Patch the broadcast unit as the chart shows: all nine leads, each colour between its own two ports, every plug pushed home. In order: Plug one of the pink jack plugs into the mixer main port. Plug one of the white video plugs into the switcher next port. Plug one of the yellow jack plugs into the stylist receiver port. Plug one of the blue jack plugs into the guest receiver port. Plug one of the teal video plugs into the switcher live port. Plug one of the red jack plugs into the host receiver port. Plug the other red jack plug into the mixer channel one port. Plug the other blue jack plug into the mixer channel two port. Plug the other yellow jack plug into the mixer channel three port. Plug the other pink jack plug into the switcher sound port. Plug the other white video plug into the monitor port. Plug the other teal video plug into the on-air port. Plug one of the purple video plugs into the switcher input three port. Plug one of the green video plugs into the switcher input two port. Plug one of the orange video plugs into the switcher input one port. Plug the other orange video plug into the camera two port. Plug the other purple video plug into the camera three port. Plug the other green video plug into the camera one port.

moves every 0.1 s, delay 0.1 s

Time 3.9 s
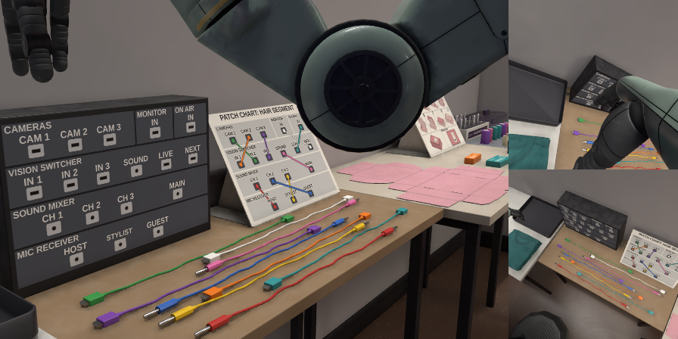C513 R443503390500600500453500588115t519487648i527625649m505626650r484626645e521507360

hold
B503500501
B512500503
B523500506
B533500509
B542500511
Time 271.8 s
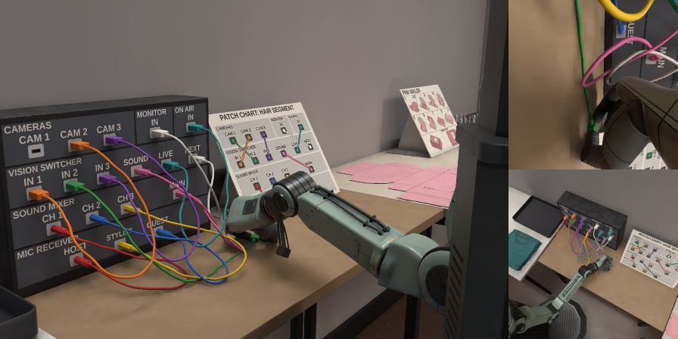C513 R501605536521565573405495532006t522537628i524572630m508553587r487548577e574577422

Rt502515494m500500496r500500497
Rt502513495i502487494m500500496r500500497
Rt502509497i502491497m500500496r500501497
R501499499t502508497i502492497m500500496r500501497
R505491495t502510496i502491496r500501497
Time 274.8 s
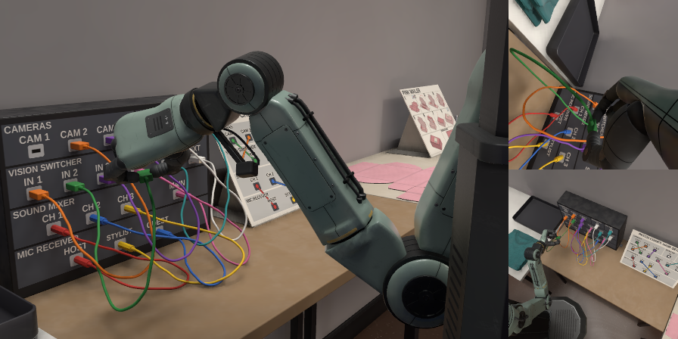C513 R450547452470560574408502462006t520538629i525572632m508554576r487552567e548571415

R450489512496485501500
R450490515496486502500
R451492518496487501500
R453495521496488501500
R462498520497491501500
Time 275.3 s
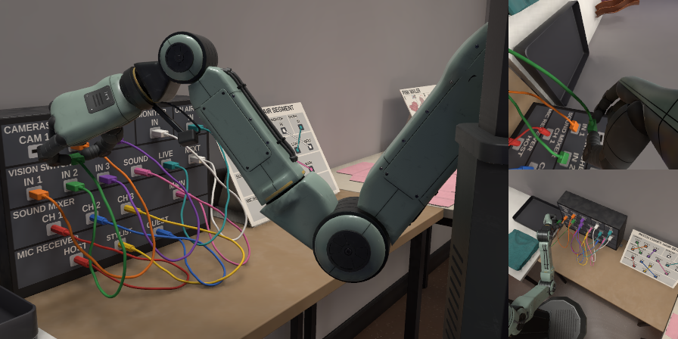C513 R425542458454564562419499441006t520538629i525572632m508554576r487552567e532562425

R473500517498494501500
R486500509
R495499503
Rt505519490i503481488
Rt504515493i502484491m500500499r500500499
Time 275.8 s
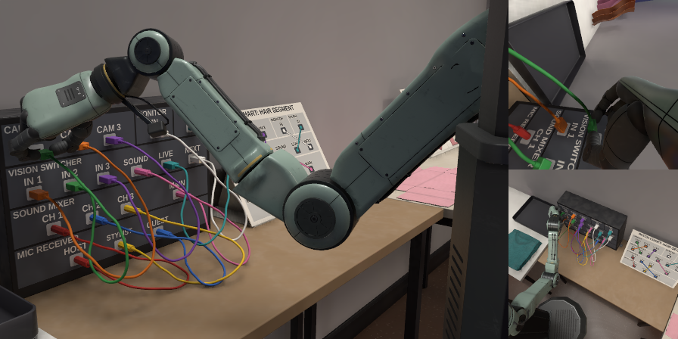C513 R412542464448565555425496434006t520538629i525572632m508554576r487552567e525555431

Rt504511495i502489494
hold
hold
Rt502511496i501490495m500500501r500500501
hold
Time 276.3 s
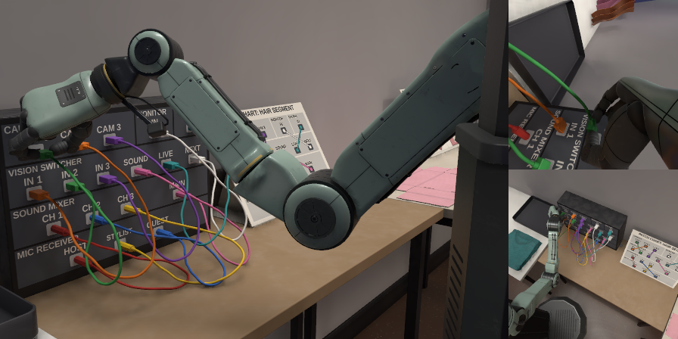C513 R412542464448565555425496434006t521537629i525572631m508554575r487552566e525555431

hold
hold
hold
hold
R501500501499496500500
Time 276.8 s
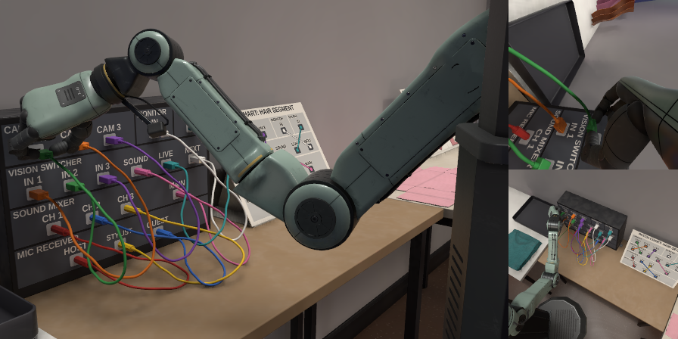C513 R412542464448565555425496434006t521537629i524572631m508554576r487552567e525555431

R502500502499493500500
R502499504499491500500t501512494i502489494
R501499504499490501500t501511495i502490495
R501499503499492501500t501513494i502488494
R501500503500494500500t502515493i502486492
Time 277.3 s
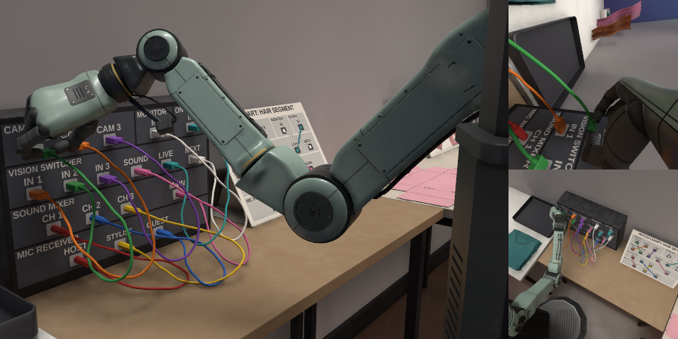C513 R412542465439566545436494423006t520537629i525572631m508554576r487552567e526554436

Rt502511496i501489495
R500499500499499500500
hold
R501500500500500500500
hold
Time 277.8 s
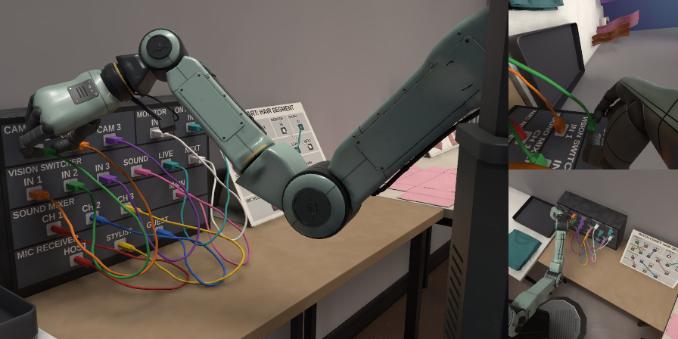C513 R412542466438566543439494421006t520537629i525572632m508554576r487552567e525553437

hold
hold
hold
R499499501498500501500
R498499502496500502500
R497500503497501502500
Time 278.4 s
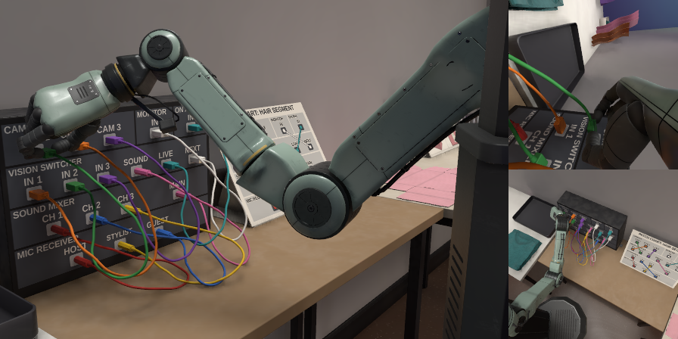C513 R412542466437566541439492421006t520537629i525572632m508554576r487552567e526553438

R497500503498500501500
R497500502
R497500502
R497500502
R497500502
